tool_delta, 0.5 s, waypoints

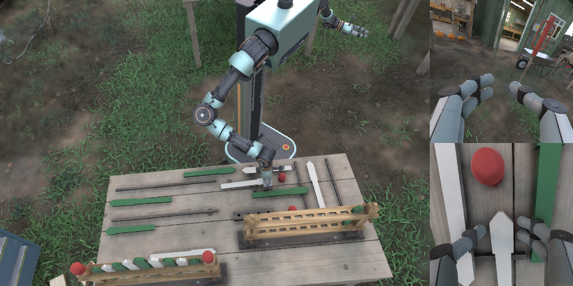R 155 1297 646, 7 100 0, 7 0 -100, 47, tips 0 -33 145, 12 31 146, -12 31 147. L 860 1185 1586, 89 19 -41, -36 -24 -90, 24, tips 0 21 146, 12 -20 147, -12 -20 146. Base. Camera 1323, -6 82 56, 100 8 0

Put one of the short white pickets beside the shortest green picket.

R500500500499499501470t500512498i500489499m500489499 L499500500500500500501t500500500i500500500m500500500 B500499500
